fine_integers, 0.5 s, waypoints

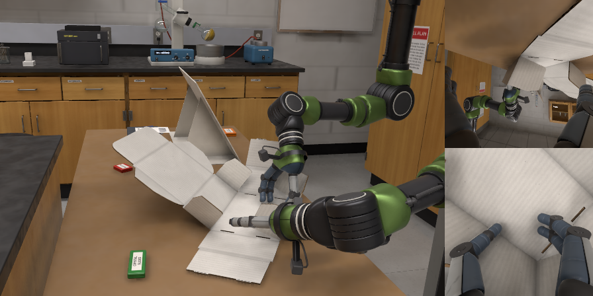R 436 -33 20, 25 6 -97, 33 -94 3, 59, tips 0 -37 145, 12 39 146, -12 39 145. L 468 186 65, -12 -84 -53, 98 -18 6, 126, tips 0 103 127, 12 -102 129, -12 -101 129. Base. Camera 692 947 464, -12 -95 -29, -99 11 3
43638,-3287,2050,-30557,-5324,-4019,5888,0,-3732,14463,1151,3873,14640,-1151,3859,14520,46758,18644,6465,17740,14380,-9321,12610,0,10273,12689,1151,-10155,12906,-1152,-10144,12914,0,0,0

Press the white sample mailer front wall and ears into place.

42624,-3540,988,-30180,-6836,-3877,6681,0,-4265,14519,1151,4158,14640,-1152,4160,14615,46812,18544,6454,17747,14362,-9365,12610,0,10324,12624,1152,-10255,12887,-1151,-10205,12859,-2,57,-1
